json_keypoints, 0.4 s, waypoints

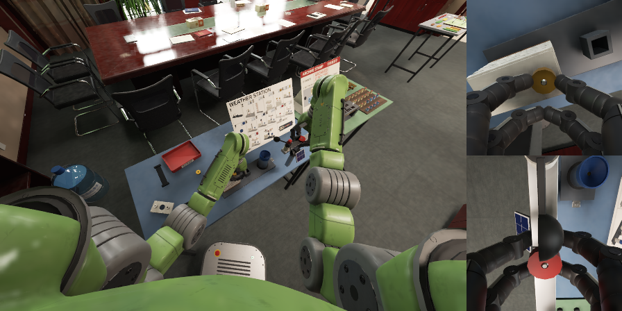R 575 -246 273, 0 0 -100, 78 63 0, 16, tips 18 -16 145, 18 17 145, -18 17 145, -18 -16 145. L 454 31 118, 0 0 -100, 31 -95 0, 19, tips 18 17 146, 18 -18 146, -18 -6 142, -18 6 142. Base. Camera 106 6 808, 56 6 -83, 10 -99 0
{"right": {"points": [575.4, -246.5, 393.1, 561.1, -257.6, 273.1, 589.3, -234.7, 273.1], "thumb": [17.9, -15.6, 145.5], "index": [18.4, 16.8, 145.1], "middle": [-18.4, 16.6, 145.1], "ring": [-18.4, -15.8, 145.2]}, "left": {"points": [454.3, 30.6, 237.6, 460.3, 12.0, 117.6, 448.3, 49.3, 117.6], "thumb": [18.2, 16.8, 146.4], "index": [18.4, -18.4, 146.2], "middle": [-18.4, -5.6, 142.2], "ring": [-18.4, 5.5, 142.4]}, "base": [0.0, 0.0, 0.000]}

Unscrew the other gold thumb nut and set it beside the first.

{"right": {"points": [575.1, -246.1, 394.5, 566.4, -252.8, 274.5, 583.3, -239.1, 274.5], "thumb": [17.8, 21.5, 121.5], "index": [18.9, -36.6, 97.1], "middle": [-18.4, -35.5, 100.1], "ring": [-17.9, 35.5, 103.7]}, "left": {"points": [467.2, 19.3, 238.0, 479.1, 15.5, 118.0, 455.4, 22.0, 118.0], "thumb": [18.4, -0.1, 139.4], "index": [18.4, 5.5, 136.3], "middle": [-18.4, 5.6, 136.8], "ring": [-18.4, -5.8, 137.0]}, "base": [-0.4, -0.1, 0.000]}
